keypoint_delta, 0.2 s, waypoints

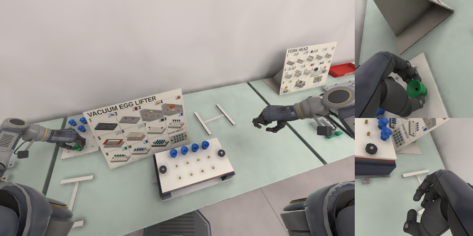R 361 480 313, 0 100 1, -91 -1 42, 7, tips 17 30 107, 18 63 108, 7 43 74, -10 40 66, -21 39 59. L -511 636 304, 0 100 0, -94 0 -35, 21, tips 15 -27 124, 24 -64 126, 6 -63 126, -10 -40 64, -21 -39 58. Base. Head 0 52. Camera 673, 0 79 61, 100 0 0

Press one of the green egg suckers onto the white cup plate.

R500500500t500500500i500500500m500500500r500500500l500500500 L501497498515499506486499495t502481494i499509497m500509496r500500497l501500497 B500500500 E500499
